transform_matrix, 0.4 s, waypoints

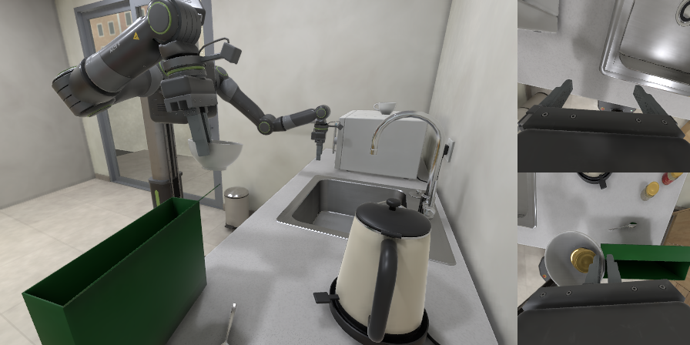R 484 -611 1239, 18 0 -98, 11 -99 2, 11. L 641 234 1024, 0 0 -100, 0 -100 0, 110. Camera 712 -1007 1342, -28 90 -32, 95 30 -1
right matrix: 0.977 0.109 0.182 0.484 0.111 -0.994 -0.001 -0.611 0.181 0.021 -0.983 1.239; gripper: 0.011
left matrix: 1.000 0.000 -0.002 0.641 0.000 -1.000 0.002 0.234 -0.002 -0.002 -1.000 1.024; gripper: 0.110

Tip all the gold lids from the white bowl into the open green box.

right matrix: 0.907 0.396 0.140 0.464 0.398 -0.917 0.016 -0.680 0.135 0.042 -0.990 1.239; gripper: 0.008
left matrix: 1.000 0.000 -0.001 0.641 0.000 -1.000 0.001 0.234 -0.001 -0.001 -1.000 1.024
